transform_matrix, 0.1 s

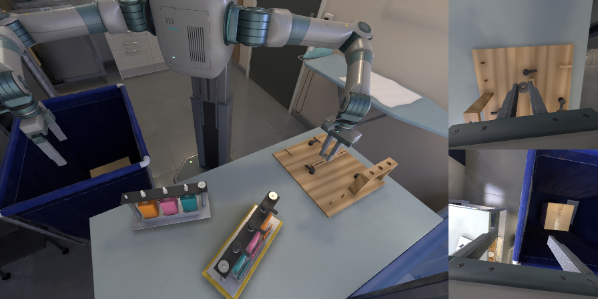R 565 -339 230, 0 0 -100, -70 -71 0, 128. L 195 632 139, 0 0 -100, -64 -77 0, 25. Base. Camera 865 381 789, -64 -20 -74, -30 95 1
right matrix: 0.710 -0.704 -0.002 0.565 -0.704 -0.710 -0.003 -0.339 0.001 0.003 -1.000 0.230; gripper: 0.128
left matrix: 0.768 -0.640 0.000 0.195 -0.640 -0.768 0.002 0.632 -0.002 -0.001 -1.000 0.139; gripper: 0.025
base: 0.000 0.000 0.000

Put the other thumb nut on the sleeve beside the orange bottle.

right matrix: 0.710 -0.704 -0.002 0.565 -0.704 -0.710 -0.002 -0.339 0.000 0.003 -1.000 0.230
left matrix: 0.855 -0.519 0.001 0.256 -0.519 -0.855 0.004 0.594 -0.001 -0.004 -1.000 0.169; gripper: 0.020
